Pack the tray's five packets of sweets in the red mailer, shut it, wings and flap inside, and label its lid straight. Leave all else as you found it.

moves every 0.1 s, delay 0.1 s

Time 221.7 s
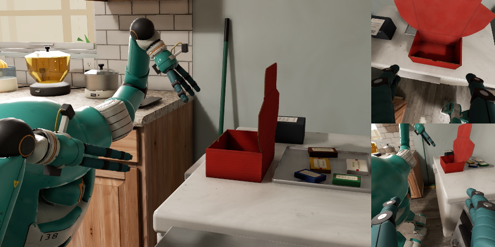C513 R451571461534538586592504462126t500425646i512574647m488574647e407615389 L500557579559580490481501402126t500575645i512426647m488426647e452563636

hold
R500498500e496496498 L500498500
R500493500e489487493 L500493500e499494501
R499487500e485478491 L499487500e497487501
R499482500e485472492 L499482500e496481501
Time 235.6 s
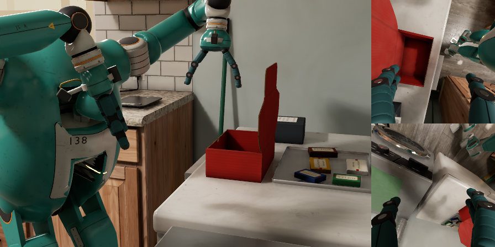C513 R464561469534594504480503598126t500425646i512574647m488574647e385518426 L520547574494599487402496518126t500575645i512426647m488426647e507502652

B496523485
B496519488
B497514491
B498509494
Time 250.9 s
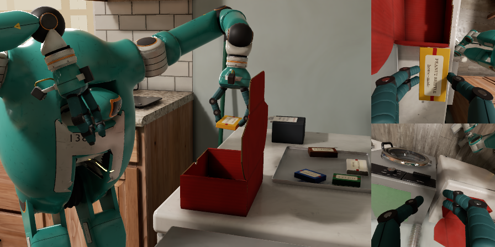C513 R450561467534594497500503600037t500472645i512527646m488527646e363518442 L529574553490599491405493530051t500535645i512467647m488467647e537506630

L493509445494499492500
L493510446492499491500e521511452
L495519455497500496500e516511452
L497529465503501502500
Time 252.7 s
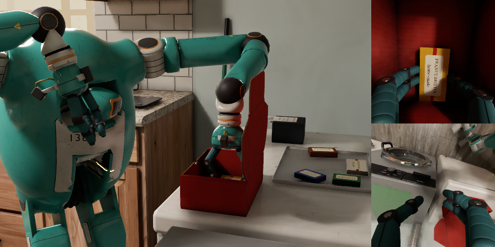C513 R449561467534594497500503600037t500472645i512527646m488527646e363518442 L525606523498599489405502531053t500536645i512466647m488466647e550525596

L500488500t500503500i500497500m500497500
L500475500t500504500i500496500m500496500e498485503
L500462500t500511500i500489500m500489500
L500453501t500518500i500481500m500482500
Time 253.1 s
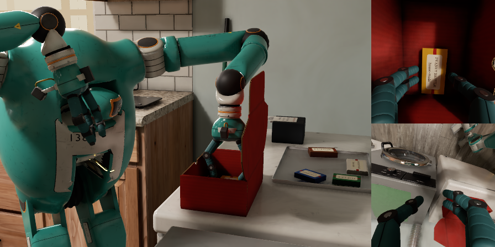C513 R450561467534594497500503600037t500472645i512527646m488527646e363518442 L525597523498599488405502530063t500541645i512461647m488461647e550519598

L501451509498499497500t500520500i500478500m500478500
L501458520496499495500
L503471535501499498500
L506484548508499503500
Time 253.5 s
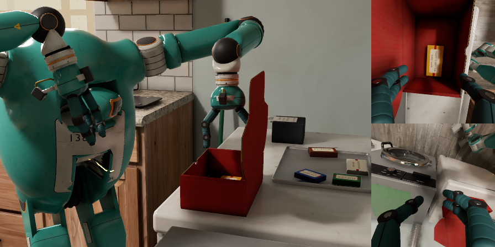C513 R449561468534594497500503600037t500472645i512527646m488527646e362518442 L526579531503599486405507529103t500560646i512440647m488440647e546511610

L507490554511498506500
L507491554511498506500
L508491554509498503500
L511492553506497499500
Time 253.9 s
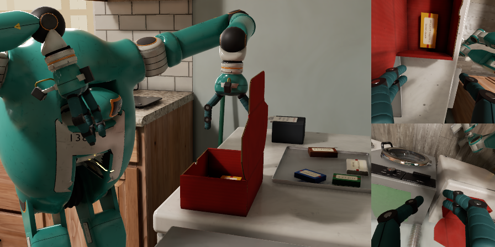C513 R450561467534594497500503600037t500472645i512527646m488527646e362518442 L529574555496600500404496526104t500561646i512440647m488440647e537506629

L517495552506497498500
L525498549507497498500e473495533
L534502541506498496500
L540505534505498493500
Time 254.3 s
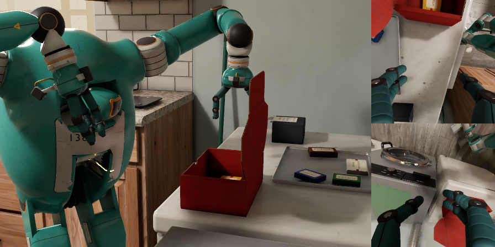C513 R449561468534594497500503600037t500472645i512527646m488527646e362518442 L539573576500600508403498522104t500561646i512440647m488440647e525503643

L544508526504498488500
L546510518502499483500
L549513512502500484500
L552514508503500487500
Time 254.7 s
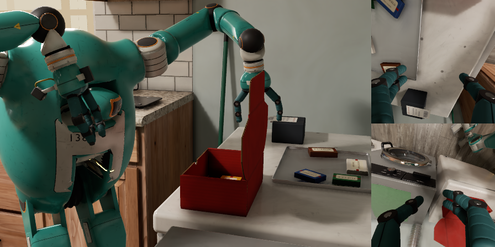C513 R449561468534594497500503600037t500472645i512527646m488527646e362518442 L560578586519597513404517521104t500561646i512440647m488440647e522502645

L554515505504499494500
L555514504504498500500
L556515504505497504500
L555515505505496506500
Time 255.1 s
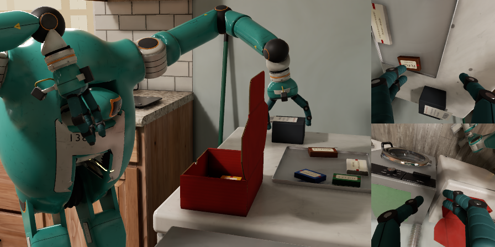C513 R450561467534594497500503600037t500472645i512527646m488527646e363518442 L583584589520596520403517519104t500561646i512440647m488440647e532505637

L553515504505496507500
L550515504505496507500
L540522504504496506500
L526531505502497504500e517518473
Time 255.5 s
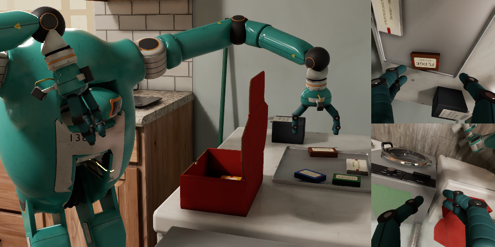C513 R450561467534594497500503600037t500472645i512527646m488527646e363518442 L603591592508596528401505514104t500561646i512440647m488440647e543514622

L514528505e510512482
L506518502
L501509501
hold
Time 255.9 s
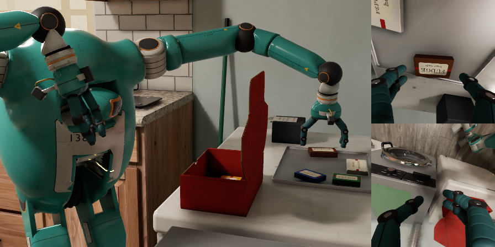C513 R449561468534594497500503600037t500472645i512527646m488527646e363518442 L607600594507596528401503513104t500561646i512440647m488440647e545518617

hold
L500501499501500500500
L500502500
L500504500
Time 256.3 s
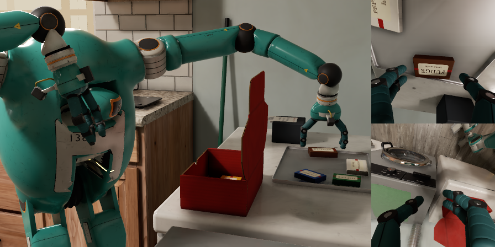C513 R449561467534594497500503600037t500472645i512527646m488527646e363518442 L607600594507595529401503513104t500561646i512440647m488440647e546518617

L500506501
L500506501500501500500
L500506501
L500506500
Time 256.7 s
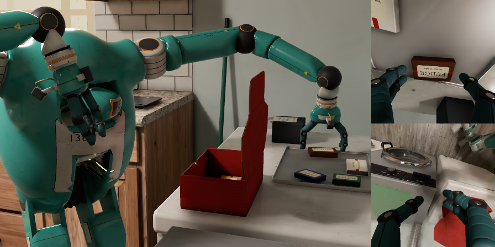C513 R450561467534594497500503600037t500472645i512527646m488527646e363518442 L607603594507595529401503514104t500561646i512440647m488440647e546519616

L500506499
L500505500
L500505500
L500506500
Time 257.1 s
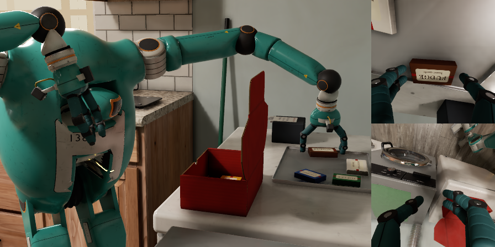C513 R450561467534594497500503600037t500472645i512527646m488527646e363518442 L607605594507595529401503514104t500561646i512440647m488440647e546520616

L500506500
L500506500
L500500500
hold
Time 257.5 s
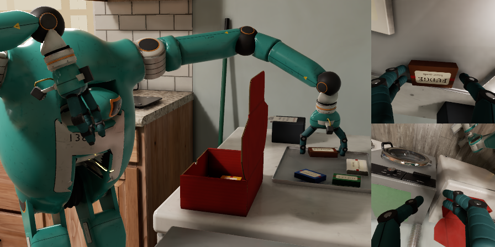C513 R449561467534594497500503600037t500472645i512527646m488527646e362518442 L607606594507595529401503514105t500561645i512439647m488440647e546521616

hold
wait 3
Lt500493500i500505500m500505500
hold
Lm500505500
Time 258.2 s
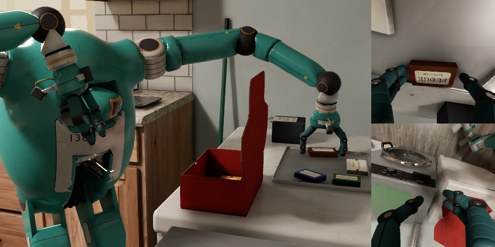C513 R450561467534594497500503600037t500472645i512527646m488527646e363518442 L607606594507595529401503514100t500558645i512441647m488442647e546520616

Lt500498500i500505500m500505500
Li500505500m500505500
Lt500499500i500505500m500505500
Lt500498500i500506500m500505500
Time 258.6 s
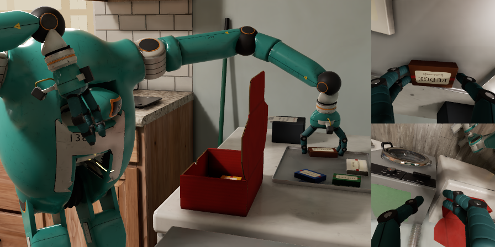C513 R449561467534594497500503600037t500472645i512527646m488527646e363518442 L607606594507595529401503514090t500555645i512446646m488449647e546520616

Lt500497500i500506500m500505500
Lt500497500i500506500m500505500
Lt500497500i500506500m500505500
Lt500497500i500506501m500501500
Lt500501500i500506501
Li500506500
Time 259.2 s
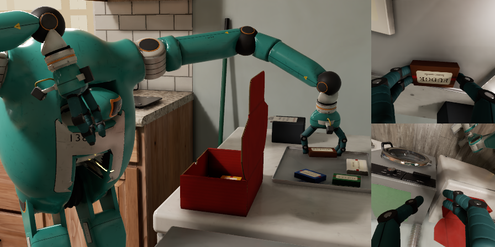C513 R449561467534594497500503600037t500472645i512527646m488527646e363518442 L607606594507595529401503514084t500553645i512452646m488452647e546520616

hold
Li500501500
Lt500492500i500503500m500504500
Lt500485500i500508500m500509500
Lt500480499i500513500m500513499
L500497500i500514500
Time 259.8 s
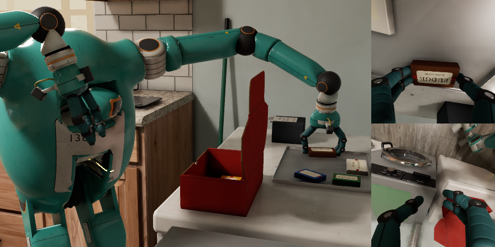C513 R449561467534594497500503600037t500472645i512527646m488527646e363518442 L607606594507595529401503514080t500551645i512453646m488453647e546520616

L500487500t500482499i500515499m500515499
L497476499499501499500i500515499
L487468495499506497500
L475467490499511496500
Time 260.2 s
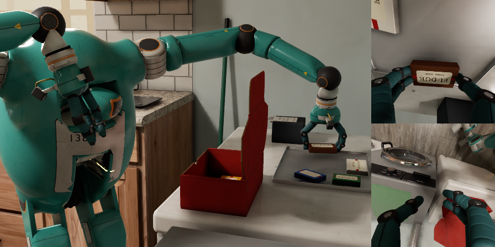C513 R450561467534594497500503600037t500472645i512527646m488527646e363518442 L606599594509596528401505515080t500551645i512454646m488454646e544516620

L467474486498515496500
L461481484498518496500
L459485484499519497500
L457485484499519498500
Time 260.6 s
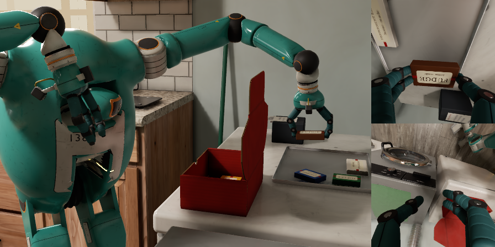C513 R449561467534594497500503600037t500472645i512527646m488527646e363518442 L591589587521595522408512538079t500551645i512454646m488454646e536508632

L455486486499519498500
L453487488500519499500
L452489492501519501500
L453491494501518504500e487496514
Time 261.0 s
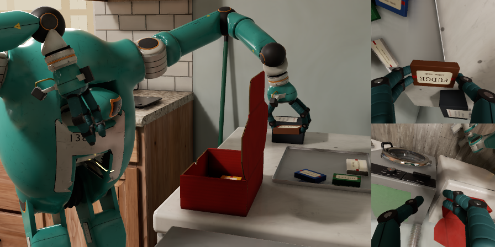C513 R449561467534594497500503600037t500472645i512527646m488527646e363518442 L572583581529594514423514563079t500551645i512454646m488454646e529503639

L458493497502514510500
L463495498504512515500
L467497497505511517500
L469497493504511516500
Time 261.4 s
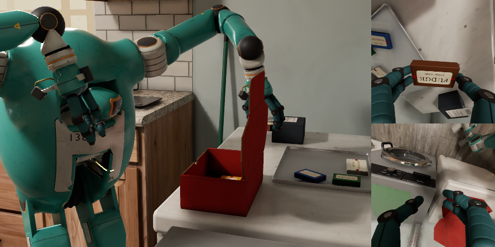C513 R449561468534594497500503600037t500472645i512527646m488527646e362518442 L554580579518598513437501578079t500551645i512454646m488454646e527503641

L470497489504513514500
L470497483503515512500
L472497475502517507500
L475498467501518503500
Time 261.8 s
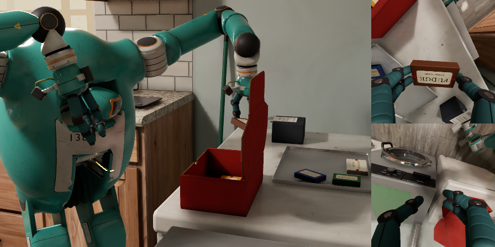C513 R449561468534594497500503600037t500472645i512527646m488527646e363518442 L541579573502599516456487589079t500551645i512454646m488454646e533505635

L480499459500519501500
L484499454500519500500
L487500454499518497500
L489500455497518495500e518507456
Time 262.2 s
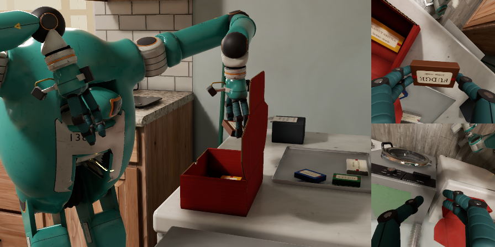C513 R450561467534594497500503600037t500472645i512527646m488527646e363518442 L533578555506599515482486597079t500551645i512454646m488454646e544510616

L489500457495518494500
L489499460493517494500
L489499462492517494500
L490502462493517493500
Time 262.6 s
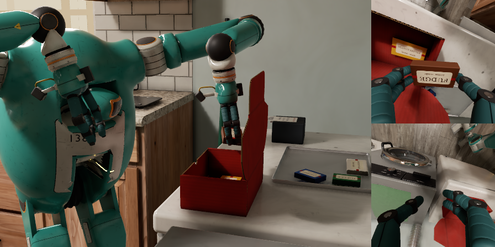C513 R450561467534594497500503600037t500472645i512527646m488527646e363518442 L528578536518598504508494600079t500551645i512454646m488454646e548512600

L490509463493516494500
L491519468494513495500
L495534482496508497500
L499544495497503498500
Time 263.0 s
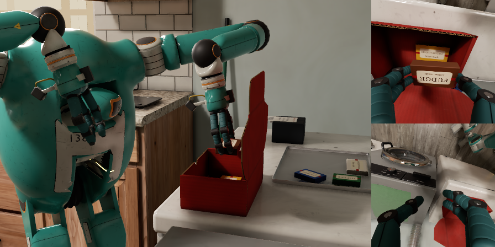C513 R449561467534594497500503600037t500472645i512527646m488527646e363518442 L525584521526596491529501596079t500551645i512454646m488454646e550519588

L500542500497501499500e502519497
L499533501
L500521501
L500512500
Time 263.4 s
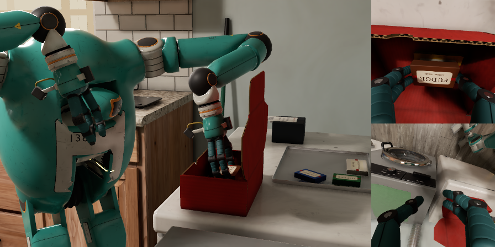C513 R450561468534594497500503600037t500472645i512527646m488527646e363518442 L525600521527596488530503595079t500551645i512454646m488454646e551526587

L500505500
hold
hold
L500500500
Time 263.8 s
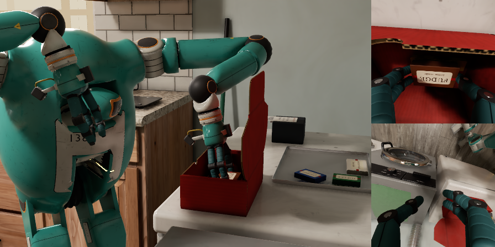C513 R450561467534594497500503600037t500472645i512527646m488527646e363518442 L525603521527596488530503595080t500551645i512454646m488454646e551527587

Lt500488500i500509500m500509500
L500501500t500497500i500502500m500502500
Lt500501500i500499500m500499500
Lt500502500i500498500m500498500
L500500500t500503500i500497500m500496500
Lt500505500i500494500m500494500
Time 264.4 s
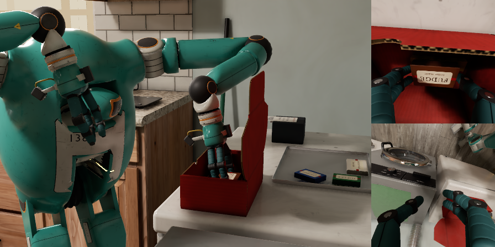C513 R450561467534594497500503600037t500472645i512527646m488527646e363518442 L525603521527596488530503595084t500553645i512452646m488452646e551527587

Li500493500m500494500
Lt500502500i500495500
Lt500499500
L500497500t500490500i500507500m500507500
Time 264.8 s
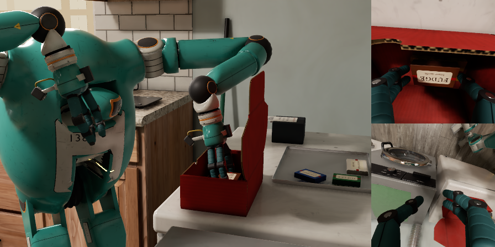C513 R450561467534594497500503600037t500472645i512527646m488527646e363518442 L525603521527596488530503595094t500557645i512446646m488446647e551527587

L500486500t500492500i500511500m500511500
L500473500t500491500i500506500m500505500
L500460500501500501500t500504500i500500501m500505500
L501456503502498502500t500500501i500503500m500503500
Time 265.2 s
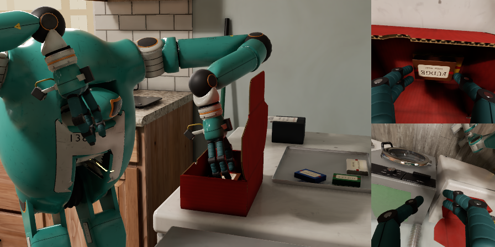C513 R450561467534594497500503600037t500472645i512527646m488527646e363518442 L525595521526596488530503595077t500548645i512453646m488454647e550521589

L503462512502493503500t500504500i500501500m500501500
L505474521503488505500t500495500i500504500m500502500
L507487527503484506500t500494500i500503500
L508496528503483507500t500494500
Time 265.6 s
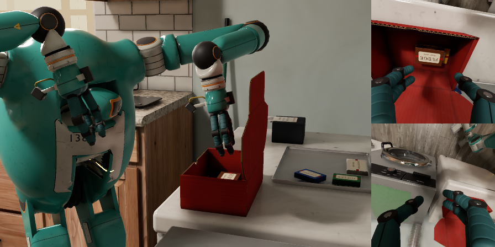C513 R449561467534594497500503600037t500472645i512527646m488527646e363518442 L526580528522597494518502598076t500549646i512455647m488456647e549514597

L508500530504483507500t500498500i500502500m500503500
L509500530504482508500t500493500i500507500m500508500
L509500530503482508500t500499500i500501500m500500501
L509500532502483508500i500499500m500498500
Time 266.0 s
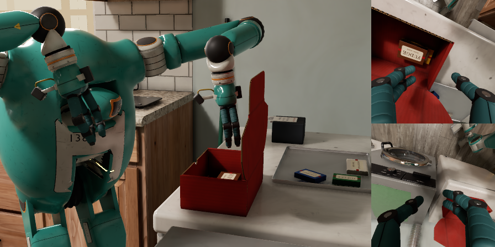C513 R449561467534594497500503600037t500472645i512527646m488527646e363518442 L529580541511599504491497600065t500543646i512459647m488461647e546512611

L508501532501483507500
L508500533500482506500
L509500535498482505500
L509500535496482504500
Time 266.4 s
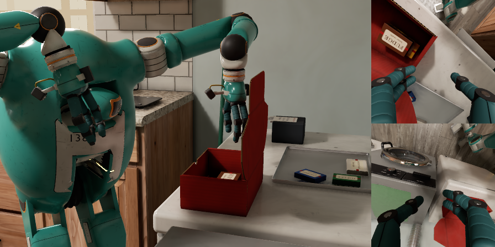C513 R450561467534594497500503600037t500472645i512527646m488527646e362518442 L532580555500600505466495594069t500544646i512457647m488457647e538507627

L510500534495481503500
L512500532496481502500e470490535
L515501528496482502500
L517502524496482501500
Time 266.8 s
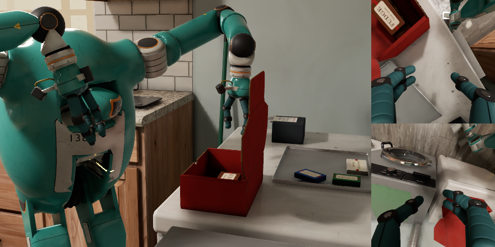C513 R449561468534594497500503600037t500472645i512527646m488527646e362518442 L537580569496600498442499581069t500544646i512457647m488457647e525503643

L520502521497481500500
L522502516497481498500
L522502512497483495500
L522502509497484492500
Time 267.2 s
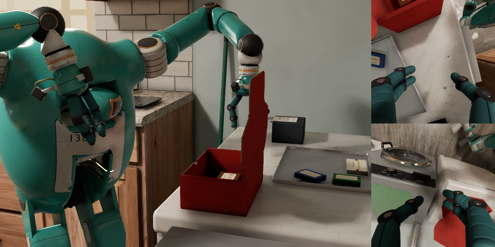C513 R449561468534594497500503600037t500472645i512527646m488527646e363518442 L546581577498600491422504562069t500544646i512457647m488457647e518500648

L524502506496484491500
L524503503496484490500
L525503500496484489500
L524503498495484490500e502502500
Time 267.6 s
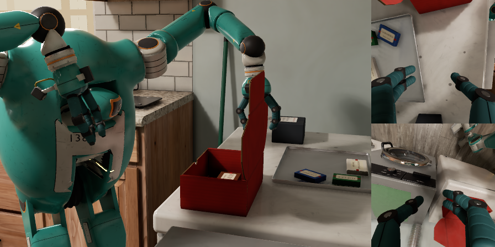C513 R449561468534594497500503600037t500472645i512527646m488527646e363518442 L556582580515598487411519541070t500544646i512457647m488457647e516499649

L525503496494484491500
L524503493494483493500
L523505489494482496500
L522504485494482499500
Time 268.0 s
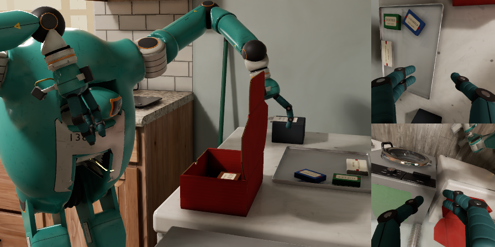C513 R449561468534594497500503600037t500472645i512527646m488527646e362518442 L567583577529595485406531516070t500544646i512457647m488457647e520500647

L519504481494483501500
L517504478493483502500
L514505475493482503500
L511505472493482504500
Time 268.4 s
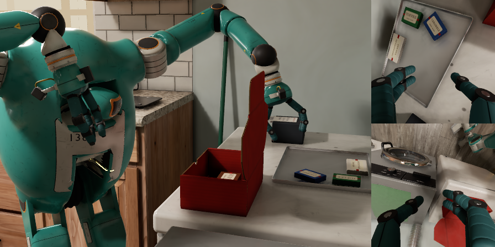C513 R450561468534594497500503600037t500472645i512527646m488527646e363518442 L576585569531594484405530488070t500544646i512457647m488457647e529504640

L508505469494483505500
L506505466494483505500
L505505466495483506500
L505504467496484508500
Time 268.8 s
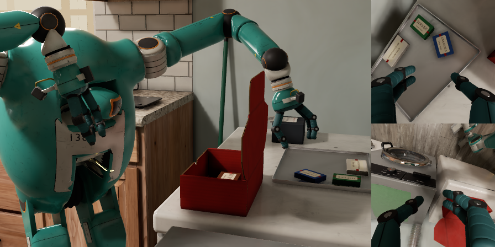C513 R450561467534594497500503600037t500472645i512527646m488527646e363518442 L579588555528594483410520461070t500544646i512457647m488457647e538509629

L506504467497484509500
L506509470498485509500
L505521477500489509500
L505528485501494507500
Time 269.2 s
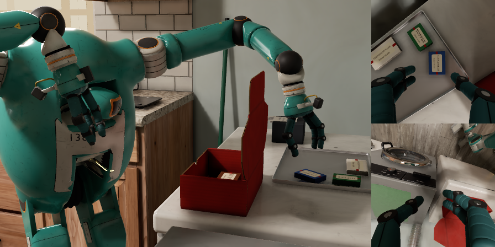C513 R449561467534594497500503600037t500472645i512527646m488527646e363518442 L581591542519597485420506441070t500544646i512457647m488457647e545515616

L503523493501498504500e506508485
L501513497
L500505499
hold
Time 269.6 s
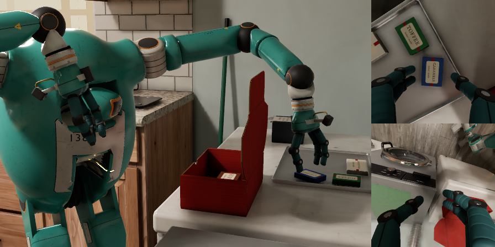C513 R450561467534594497500503600037t500472645i512527646m488527646e363518442 L582600539514598487421503438070t500544646i512457647m488457647e547518612

hold
hold
L501501501
L501504501
L501506500
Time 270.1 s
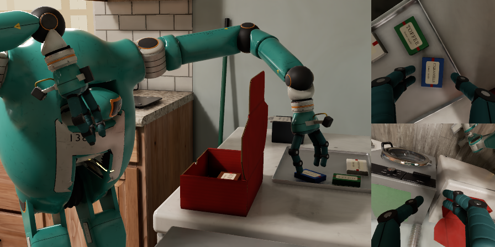C513 R449561467534594497500503600037t500472645i512527646m488527646e363518442 L583601539514598487421503438070t500544646i512457647m488457647e547518612

L501506500500501499500
L501506500
L500506500
L500506500
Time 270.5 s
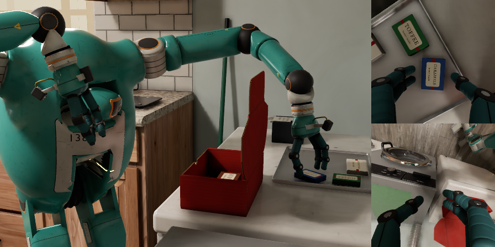C513 R449561467534594497500503600037t500472645i512527646m488527646e363518442 L583603539515598487421504439070t500544646i512457647m488457647e547519611

L500505500
L500506500
L500506500
L500506501
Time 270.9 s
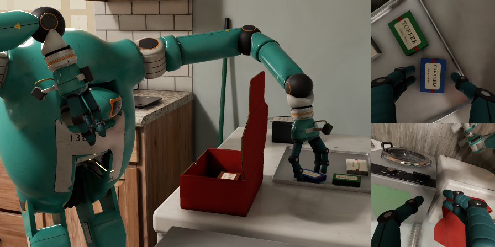C513 R449561467534594497500503600037t500472645i512527646m488527646e363518442 L583606539515598487421504439070t500544646i512457647m488457647e548520611

L500506501
L500500500
hold
hold
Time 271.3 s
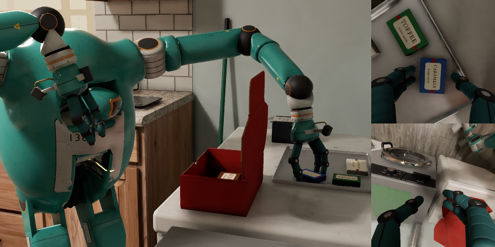C513 R449561467534594497500503600037t500472645i512527646m488527646e363518442 L583606539515598486421503439070t500544646i512457647m488457646e548520611

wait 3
Lt500496500i500504500m500504500
Lt500495500i500505500m500505500
Li500505500m500505500
Lt500495500i500505500m500505500
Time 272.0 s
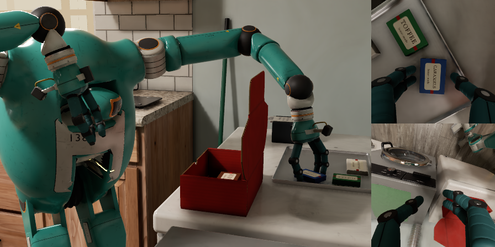C513 R449561467534594497500503600037t500472645i512527646m488527646e363518442 L583606539515598486421504439063t500541646i512461647m488460647e548520611

Lt500495500i500505500m500505500
Lt500495500i500505500m500505500
Lt500495500i500505500m500505500
Lt500495500i500505500m500505500
